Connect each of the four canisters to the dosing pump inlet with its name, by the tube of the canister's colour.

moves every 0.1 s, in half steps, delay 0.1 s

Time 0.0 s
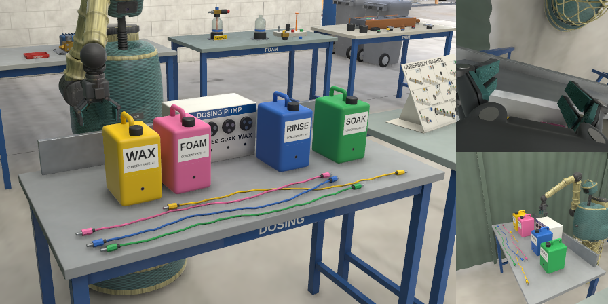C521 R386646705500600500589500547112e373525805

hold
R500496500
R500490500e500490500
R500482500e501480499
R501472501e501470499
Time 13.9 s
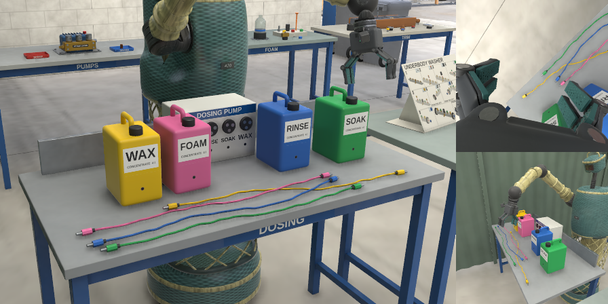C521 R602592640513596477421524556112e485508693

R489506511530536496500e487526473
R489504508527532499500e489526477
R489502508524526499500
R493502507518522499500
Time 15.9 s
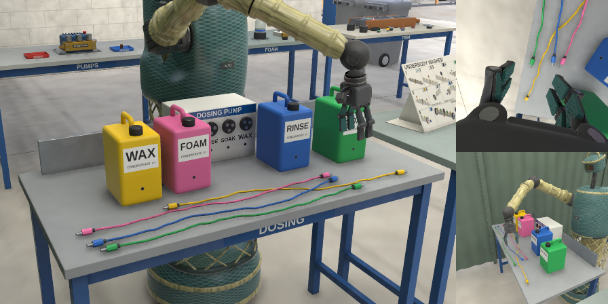C521 R597636643512599507454499589069e485535676

R496604501
R497598500
R497582500
R499560501
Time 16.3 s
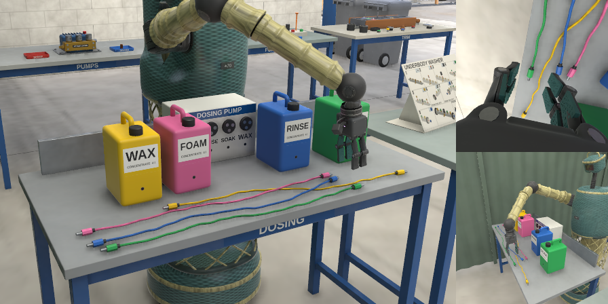C521 R596658643512599507454499589057e489546673

R499528501
R500508500
R500498500
hold
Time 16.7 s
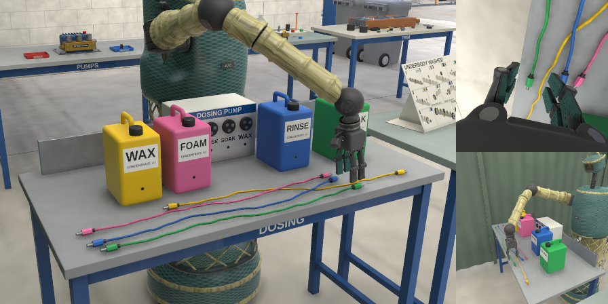C521 R596664643512599507454500589057e489549673

hold
hold
hold
R500498500
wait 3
R501516501499496501470
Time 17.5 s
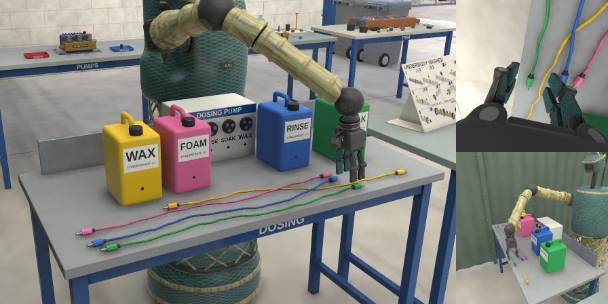C521 R596664643512599507454500589057e489548673

R503534503499494501500
R504540504500494500500
R503534503
R501526501500498500500
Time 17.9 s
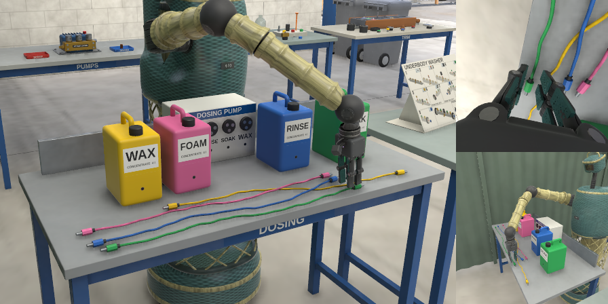C521 R597671643512599507450500587027e491554672

R500520503
R500516503
R500510500499500499496
R500506500
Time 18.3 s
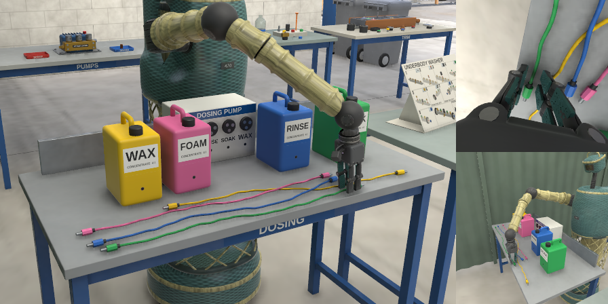C521 R597675644511599507450500587027e492556672

R500504500
hold
hold
R500502500500500500477
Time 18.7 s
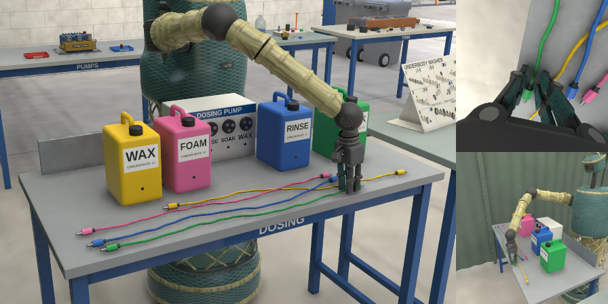C521 R597675644512599507450500587023e492556672

hold
hold
hold
hold
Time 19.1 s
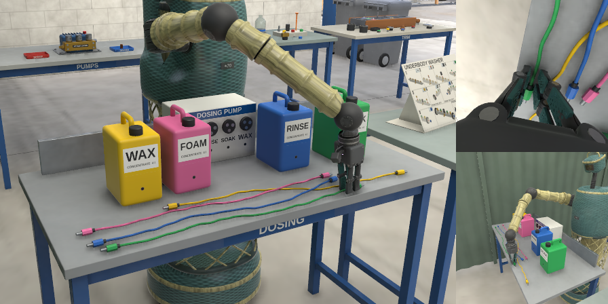C521 R597676643512599507450500587017e492556672

hold
R500478500500502500500
R501452501500506500500
R500422503500510500500
R499406507501514501500
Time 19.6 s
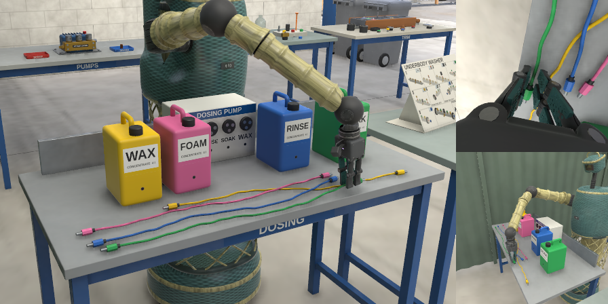C521 R596666644513599506454501589017e490550673

R496396516501516501500
R490396527500516500500
R484398538500514500500e473410527
R480402548501514501500e472410531
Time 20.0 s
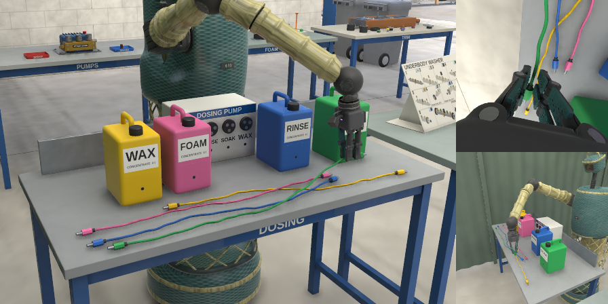C521 R594644649513599504464501593017e485531677

R479404550501516501500e469414534
R480406551501516501500
R479406552501514501500
R480404554501512501500
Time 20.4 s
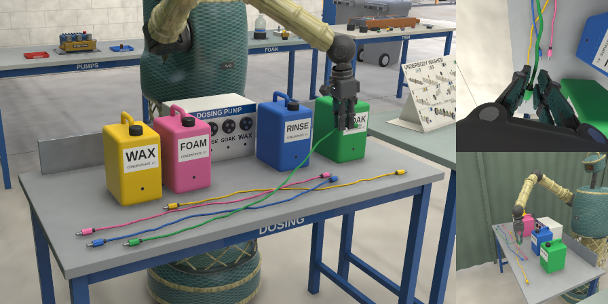C521 R590626659513599503474501597017e479517683

R485406558503512500500
R490412561500514500500
R499430564500516500500
R511450562501516501500
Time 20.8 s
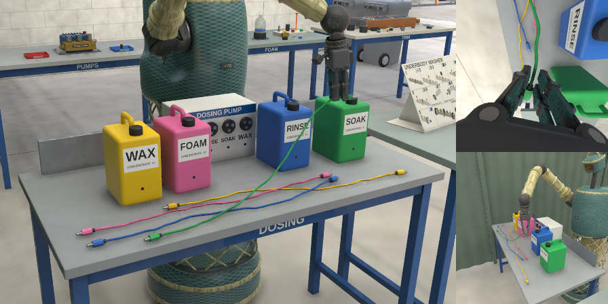C521 R586607671514599501485501599017e472501693

R521478549501508501500
R525502531501496501500
R525516517500480500500
R525524511501468499500
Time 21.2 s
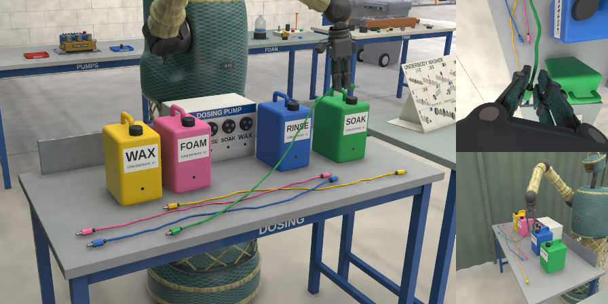C521 R591604680513599502487500599017e475496699

R527532510501462499500
R531536506500462500500
R534544503500462500500
R537550503500464500500
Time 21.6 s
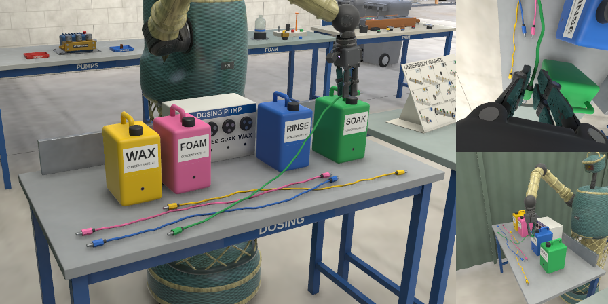C521 R598612682512599506456500590017e481507692

R535552499499464499500
R534550497499466499500
R531548497500466500500
R530544499500464500500
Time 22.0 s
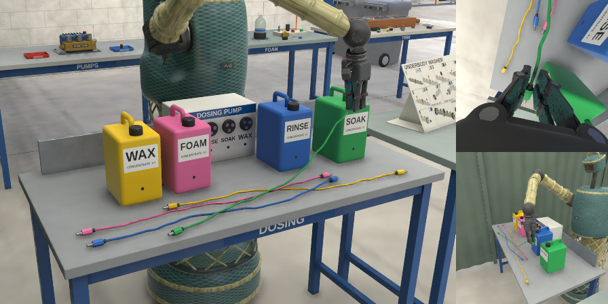C521 R605623682510599509434500575017e489520687

R528544497500462500500
R527544496499462499500
R528544497499462499500
R528542497500464500500
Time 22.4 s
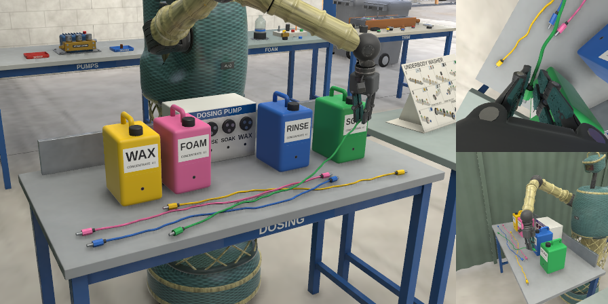C521 R611632681507599511417500556017e494529684

R530544499500464500500
R528544497499462499500
R528544497499462499500
R528542497500464500500
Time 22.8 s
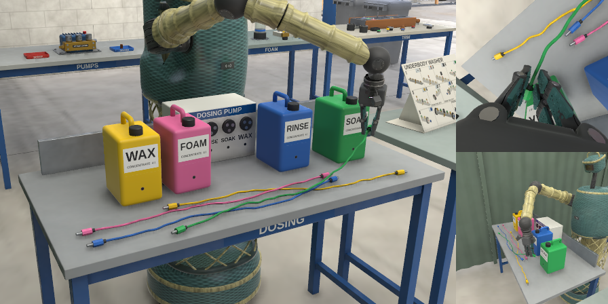C521 R617641681504599513405500530017e502541683

R528542497500464500500
R527544499499462499500
R523542500499462499500
R518540504500464500500
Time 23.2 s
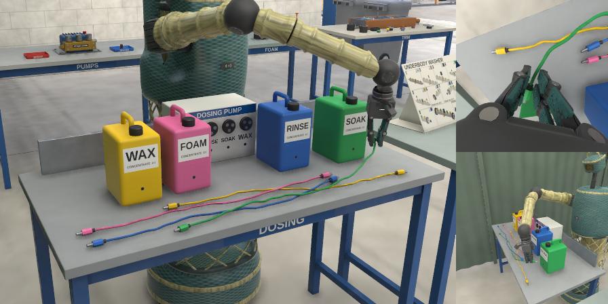C521 R623650680500599513400500502017e509553684

R513538510500464500500
R507538516499462499500
R499534521499462499500
R492532528500464500500
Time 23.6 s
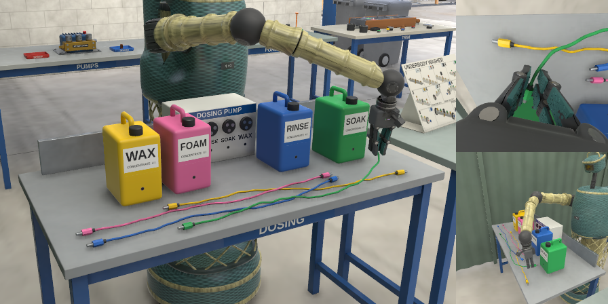C521 R626660683496599512405500470017e515563685

R486528531500464500500
R483524531500468500500
R489514520500482500500
R496504507500494500500
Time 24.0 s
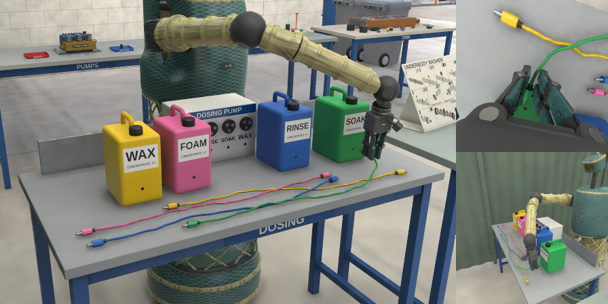C521 R623665689494599511413500450017e514564685

hold
hold
R492498508500498500500
R484498516500496500500
R484498516
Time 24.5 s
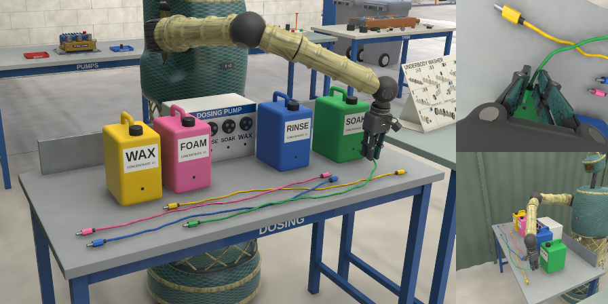C521 R621665690493599511414500449017e513563684

R490498513
R494498511
R496500510
R494500508
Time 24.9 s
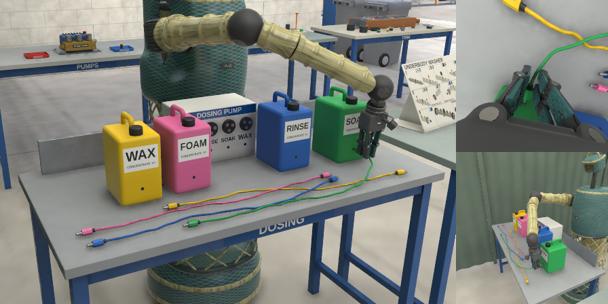C521 R619665693493599511414500448017e512561684

R494500508
Re500490503
R497498506
hold
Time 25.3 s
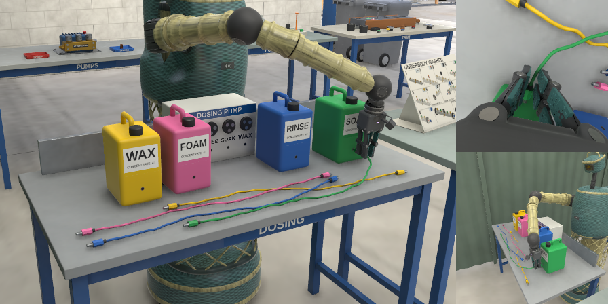C521 R619665693494599510414500449017e512560684

hold
R494496508
R492496514
R492498517
